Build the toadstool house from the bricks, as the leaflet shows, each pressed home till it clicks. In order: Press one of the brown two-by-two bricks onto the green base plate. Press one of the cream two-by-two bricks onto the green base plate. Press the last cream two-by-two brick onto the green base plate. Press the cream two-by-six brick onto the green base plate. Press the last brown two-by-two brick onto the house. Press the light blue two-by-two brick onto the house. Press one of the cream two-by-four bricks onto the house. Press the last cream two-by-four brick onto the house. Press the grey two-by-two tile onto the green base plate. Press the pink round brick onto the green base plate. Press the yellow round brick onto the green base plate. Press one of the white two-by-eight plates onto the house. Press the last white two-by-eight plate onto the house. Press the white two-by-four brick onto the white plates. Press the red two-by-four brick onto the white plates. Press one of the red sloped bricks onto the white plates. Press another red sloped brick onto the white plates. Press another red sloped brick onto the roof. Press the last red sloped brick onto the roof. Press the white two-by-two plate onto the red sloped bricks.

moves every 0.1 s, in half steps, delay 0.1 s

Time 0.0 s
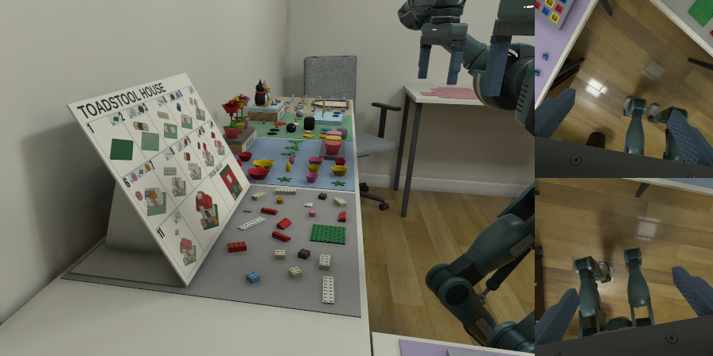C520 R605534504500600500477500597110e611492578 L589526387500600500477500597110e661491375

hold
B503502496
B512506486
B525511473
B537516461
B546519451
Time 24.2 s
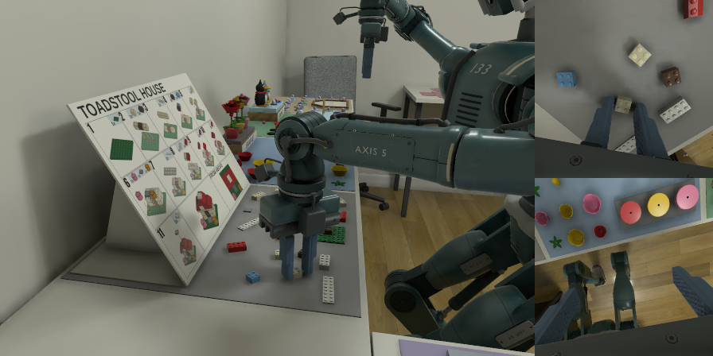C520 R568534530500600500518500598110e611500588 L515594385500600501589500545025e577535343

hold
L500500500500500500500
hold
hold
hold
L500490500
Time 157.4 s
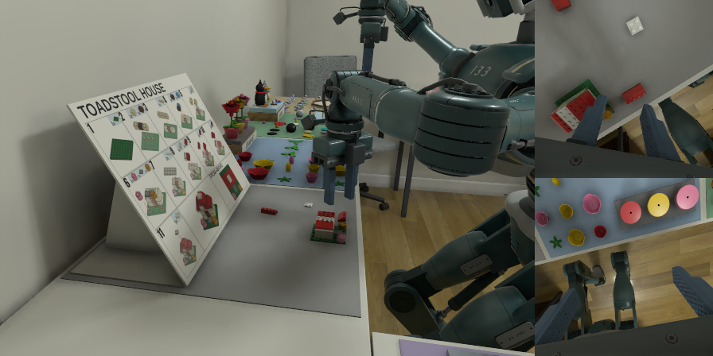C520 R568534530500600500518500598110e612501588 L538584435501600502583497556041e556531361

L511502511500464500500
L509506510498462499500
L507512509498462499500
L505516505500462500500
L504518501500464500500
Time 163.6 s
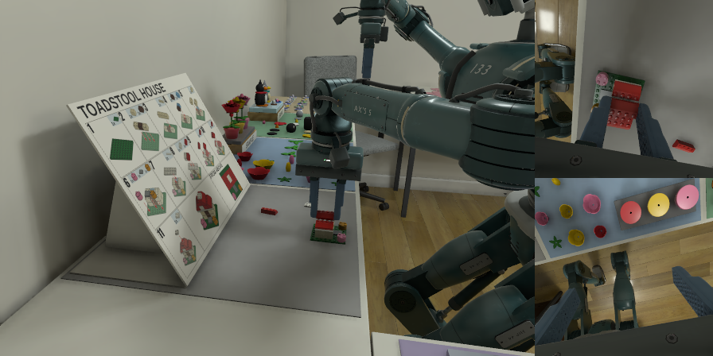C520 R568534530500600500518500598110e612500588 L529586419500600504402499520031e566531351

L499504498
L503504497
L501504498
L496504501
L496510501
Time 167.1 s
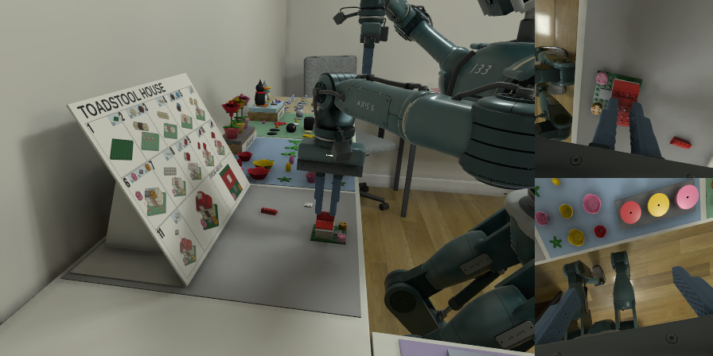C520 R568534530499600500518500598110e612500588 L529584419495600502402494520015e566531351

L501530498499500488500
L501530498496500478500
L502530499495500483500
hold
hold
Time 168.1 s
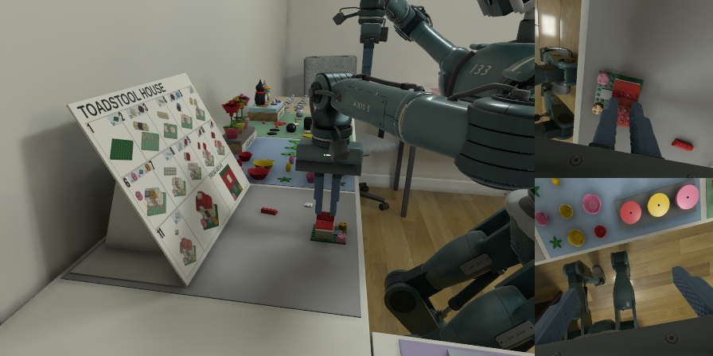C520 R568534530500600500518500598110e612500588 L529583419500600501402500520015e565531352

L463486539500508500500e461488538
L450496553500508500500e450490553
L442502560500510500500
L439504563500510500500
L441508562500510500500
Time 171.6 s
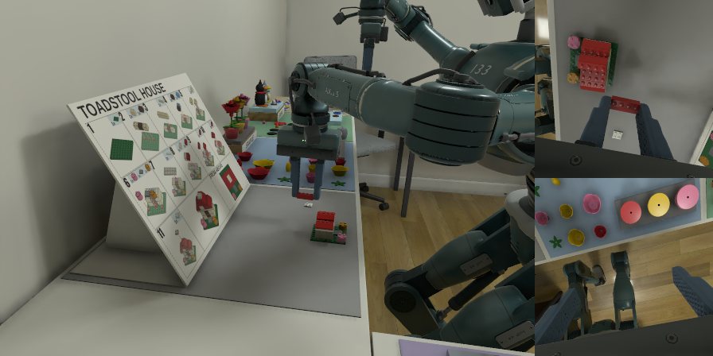C520 R568534530500600500518500598110e612500588 L523581429500600501403499525031e554529363

L541510470499492498500
hold
L503502497
L500500500498500501500
hold
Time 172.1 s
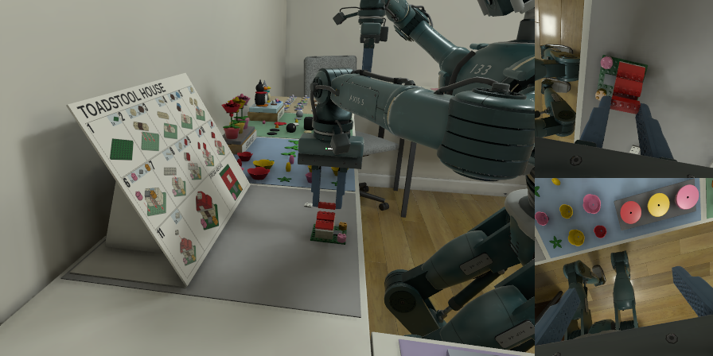C520 R568534530500600500518500598110e612500588 L531582424500600500402500520031e561530355

hold
L498510501
L498518499498500501500
L498516499
L499510496e502494499
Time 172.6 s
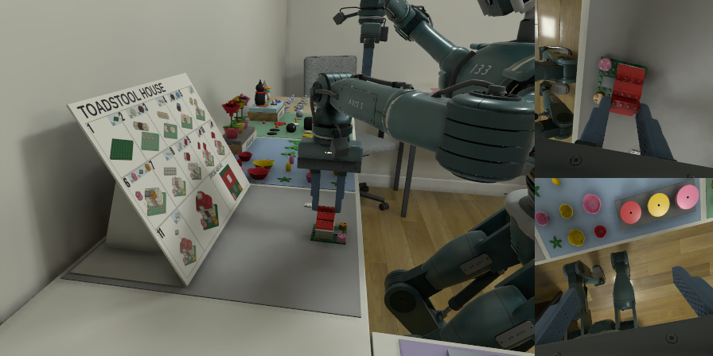C520 R568534530500600500518500598110e612500588 L530585424500600499402500520031e561531356

L499506496e503492497
L499504498e501502498
L502502499e501502498
L506502498
L502502499
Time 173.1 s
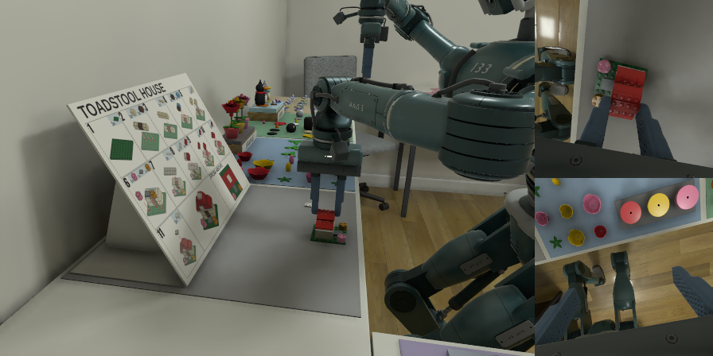C520 R568534530500600500518500598110e612500588 L530586423499600499402500520031e561530355

L496502499
L494504502
L498508501
L498508501501500502500
hold
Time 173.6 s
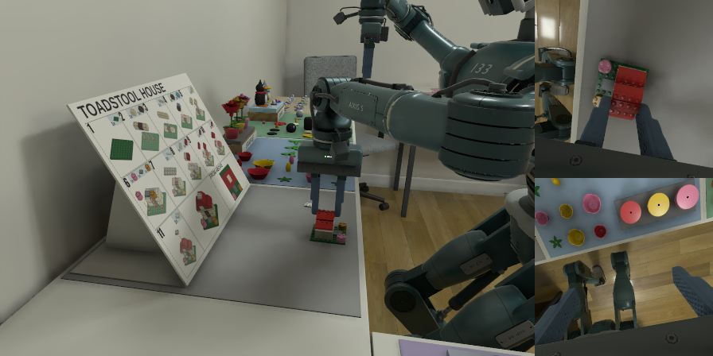C520 R568534530499600500518500598110e612500588 L530586423500600499402500520031e561530355

hold
L498504501
L498502501500500500510
L498500501500500500506
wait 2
L502498501
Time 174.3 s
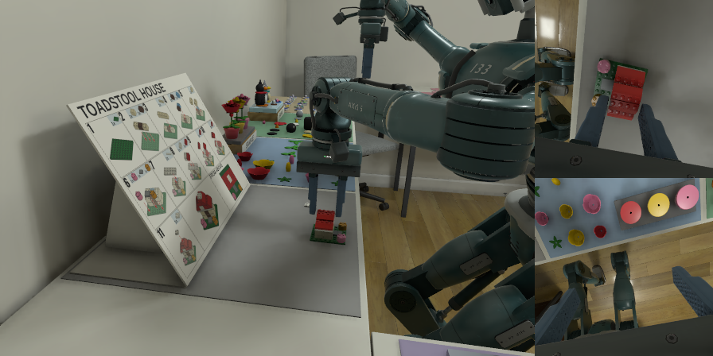C520 R568534530500600500518500598110e612500588 L530586423499600499402500520037e561530355

L502488499502500501500
L499478498504500501500
L499482498
hold
hold
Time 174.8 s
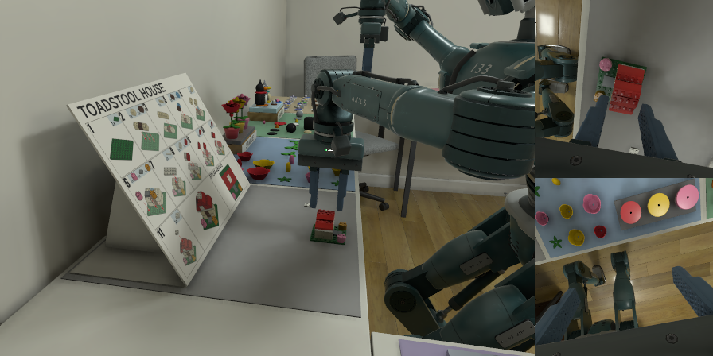C520 R568534530500600500518500598110e612500588 L530583423499600501402499520037e562530354

L500500500500500500478
hold
hold
hold
hold
hold
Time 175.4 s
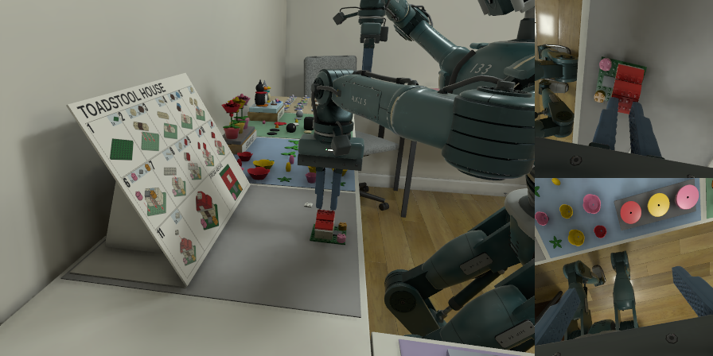C520 R568534530500600500518500598110e612500588 L530583423499600501402499520015e562530354

L500502500
L500512500502500506500
L500522500503500510500
L502524501
L501530502
L500532500499500488500
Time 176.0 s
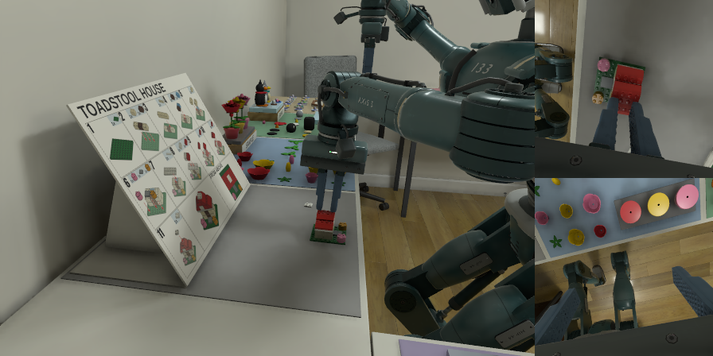C520 R568534530499600500518500598110e612500588 L530584423494600502402494520015e563530353

L500532500496500478500
L502530501497500482500
hold
hold
L502514499502500501500
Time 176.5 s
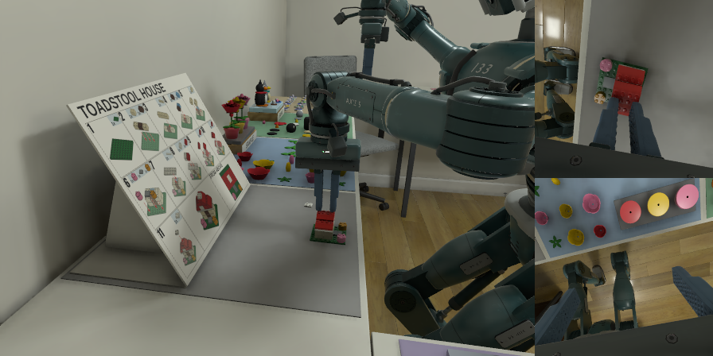C520 R568534530499600500518500598110e612500588 L530584423502600499402503520014e561530356

L502500499504500505500
L502494499
L502488506502502501510
L495486533500504500500
L490488561500506500500
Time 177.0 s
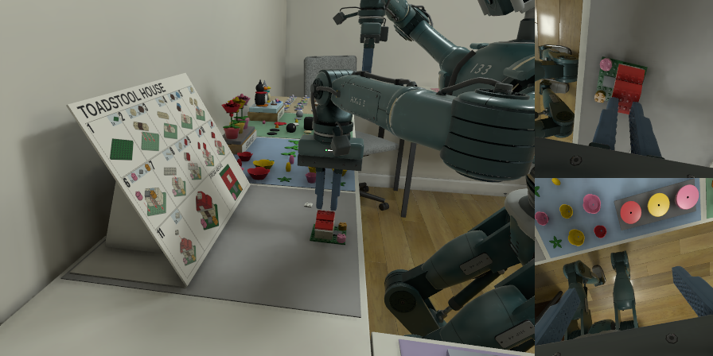C520 R568534530500600500518500598110e612500588 L530582424499600501402499520023e560530357

L486494583500506500500e447488563
L484504592502506499500e445486578
L484518592500506500500e449498578
L486530585500506500500
L492542560502506499500
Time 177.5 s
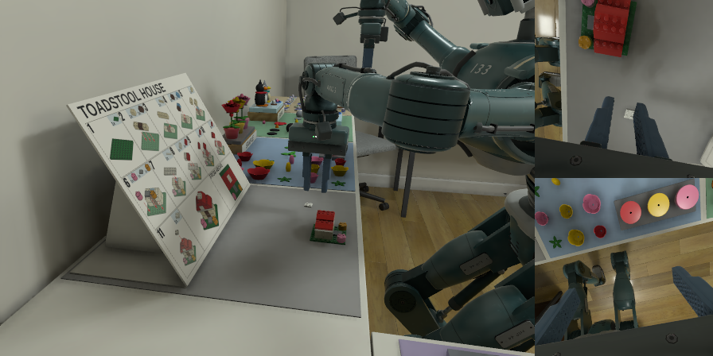C520 R568534530500600500518500598110e612500588 L526584447500600500403500526025e546529377

L496548530502506499500
L497532511
hold
hold
hold
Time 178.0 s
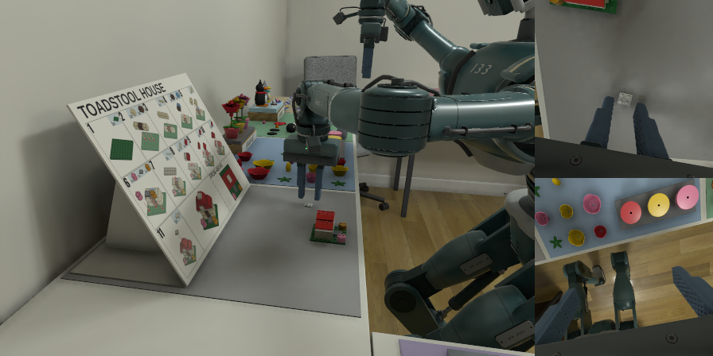C520 R568534530500600500518500598110e612500588 L525591454500600501404500529025e544532381

L499504496
L498510494
L498520494
L499524498
L500516500
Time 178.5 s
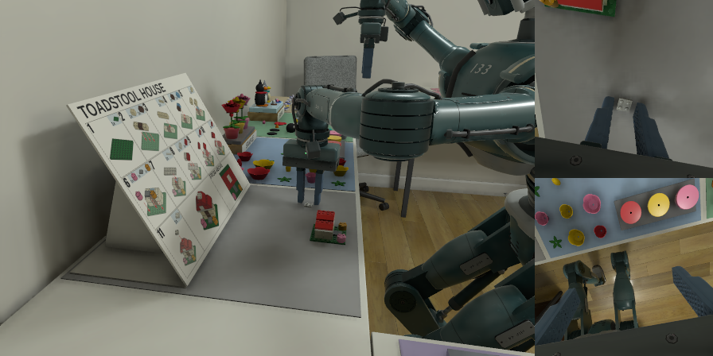C520 R568534530500600500518500598110e612500588 L525595453500600501404500529025e544534380

hold
hold
L500500500500500500475
hold
hold
hold
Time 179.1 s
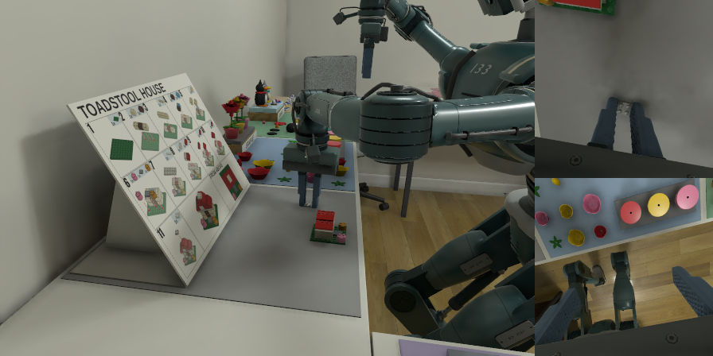C520 R568534530500600500518500598110e612500588 L525595453500600501404500529016e544534380

L500496500
L500480500
L500464500500502500500
L499464498500516500500
L499470498500530500500
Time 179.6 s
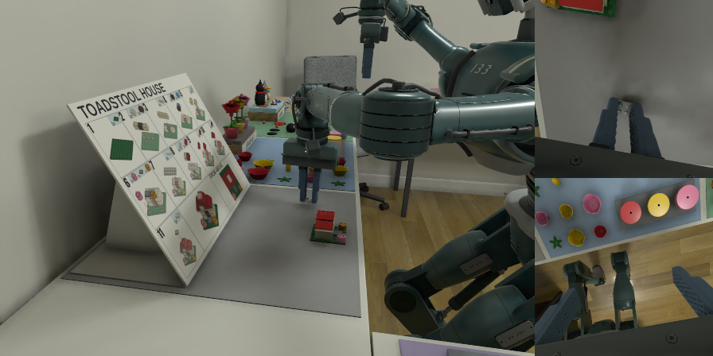C520 R568534530500600500518500598110e612500588 L525591453500600501404500530015e544533380

L500472492498534501500e503482495
L503470487498534501500e506480490
L503474481500534500500e508486485
L503480474500534500500
L505484472500536500500
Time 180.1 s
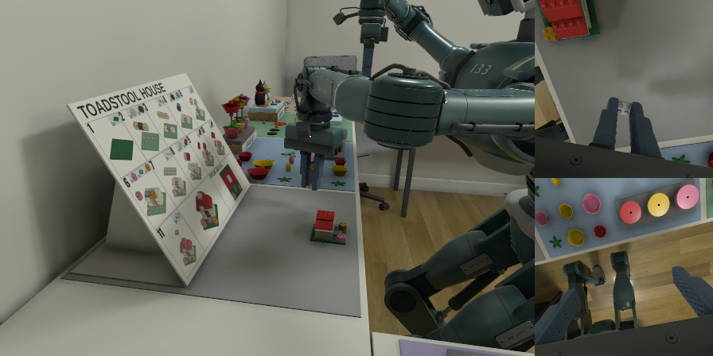C520 R568534530500600500518500598110e612500588 L525583449500600500420500560015e546528376

L506490469500536500500
L504496468500534500500
L503498466500534500500
L505500465499536498500
L505502465499536498500
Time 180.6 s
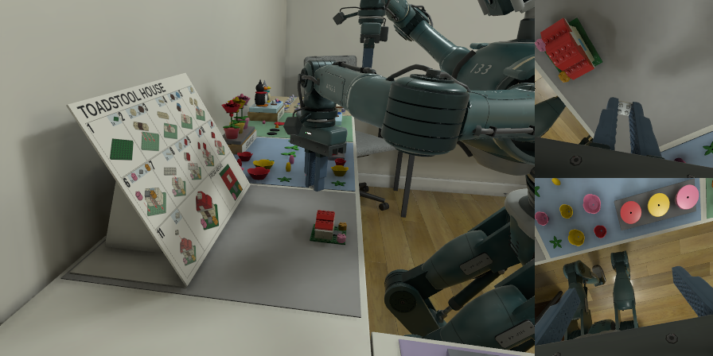C520 R568534530500600500518500598110e612500588 L526581441500600501441499581015e550529369

L505504467498534501500
L505502467498534501500
L505502467500536500500
L505502465500536500500
L505502465500534500500
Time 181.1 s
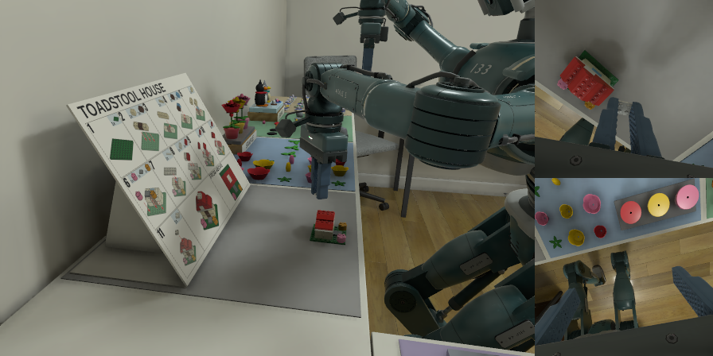C520 R568534530500600500518500598110e612500588 L528581432500600500472500596015e555530362

L505502467500534500500e524494475
L505504467500534500500e524496475
L504502470500534500500
L503504474500536500500
L503506481500534500500
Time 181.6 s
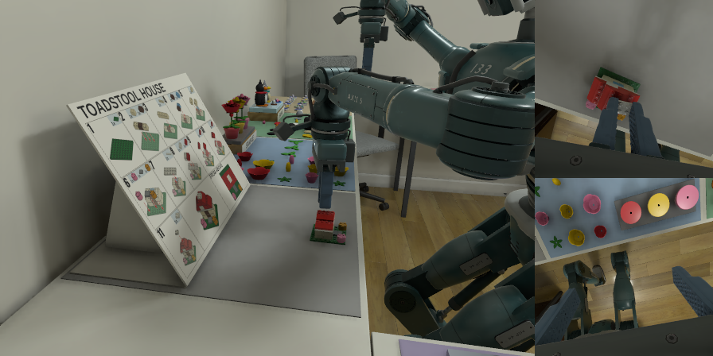C520 R568534530499600500518500598110e612500588 L529582423500600501504499600015e562530355

L501504489500520500500
hold
hold
L500502500500502500500
L502506499
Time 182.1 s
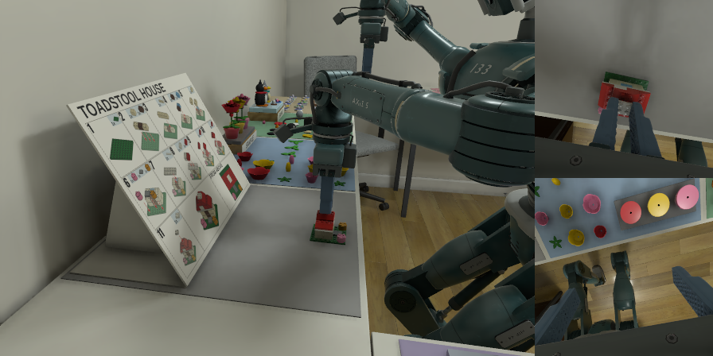C520 R568534530500600500518500598110e612500588 L529583420500600501520499598015e564531353

L502508499
L500506500
L499504498
L499502496
L498504499
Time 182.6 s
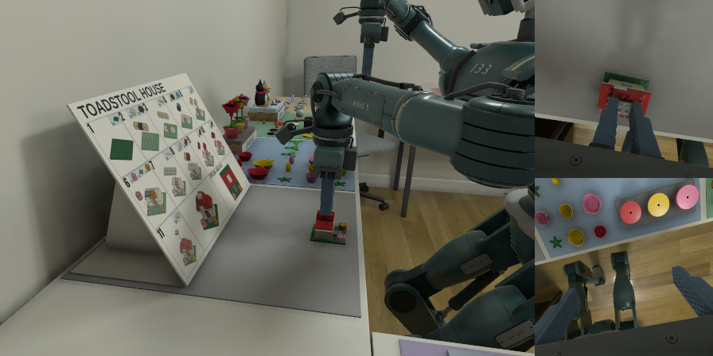C520 R568534530500600500518500598110e612500588 L530584420500600501521499598015e564531353

L499504502
L498504501
L497504497
L498502499
L499504504
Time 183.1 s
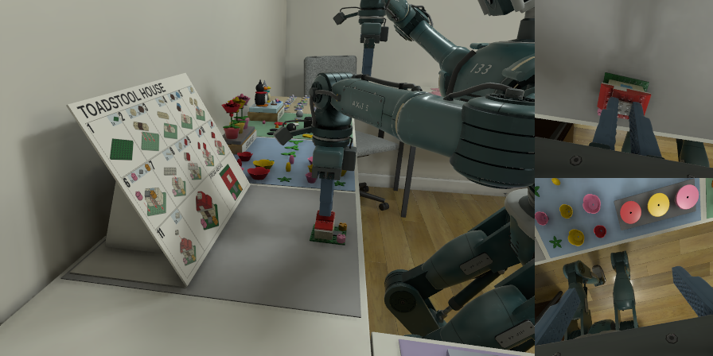C520 R568534530500600500518500598110e612500588 L529584420500600501521499598015e564531353

L501510504
L501516502
L501520502
L501522502
L501524502
hold
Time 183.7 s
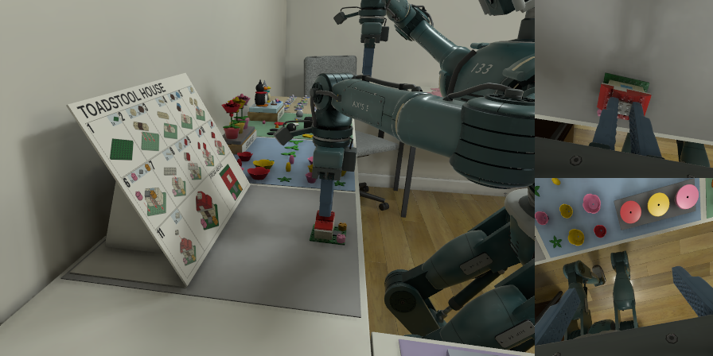C520 R568534530499600500518500598110e612500588 L529584420499600500521500598015e564532353

hold
L501512502
L501502502501500498510
L501500502501500498506
hold
hold
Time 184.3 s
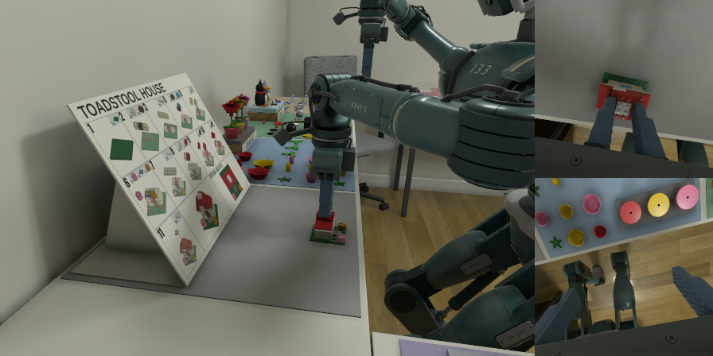C520 R568534530500600500518500598110e612500588 L529584420501600501521499598021e563532353

L500496500
L500476500
L500452500498500501540
L506438498498500501540
L510432497500500500540
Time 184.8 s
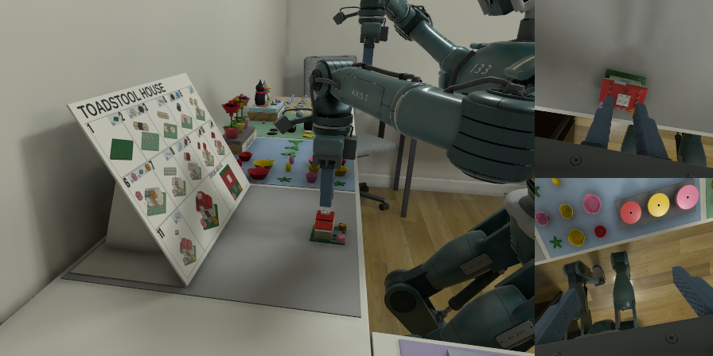C520 R568534530500600500518500598110e612500588 L530575420500600500521500598033e563529353

L515434496500500500540e507474496
L519436495500500500538e509472495
L521444494
L517454495
L510474497
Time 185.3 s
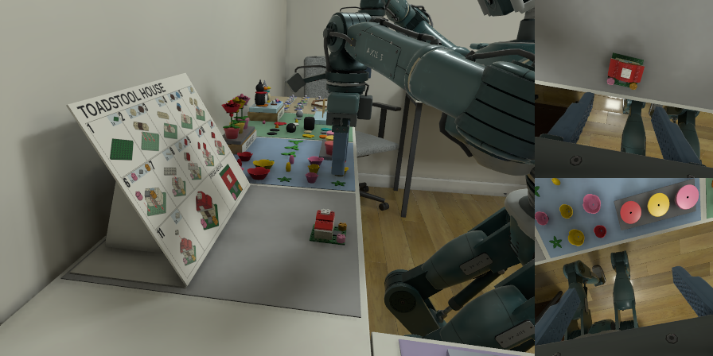C520 R568534530500600500518500598110e612500588 L534560419500600501521499598074e565524353

L504492499
hold
hold
hold
hold
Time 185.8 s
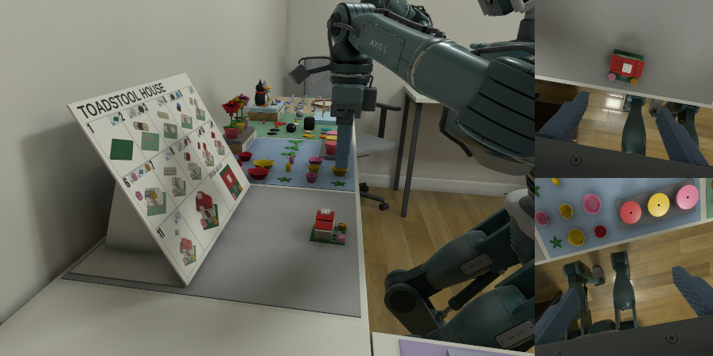C520 R568534530500600500518500598110e612500588 L535558419500600501521499598080e565523352

hold
hold
hold
hold
hold
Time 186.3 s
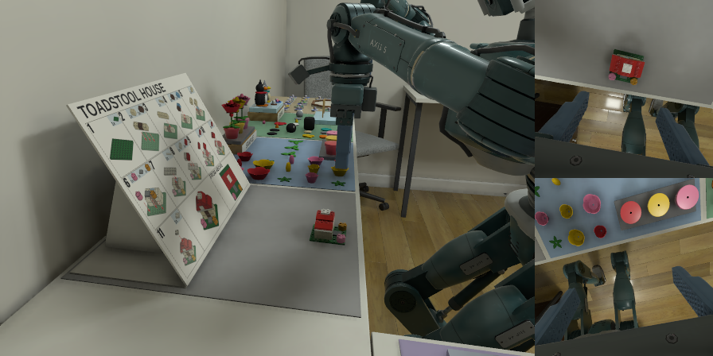C520 R568534530500600500518500598110e612500588 L535558419500600501521499598080e565523352

done
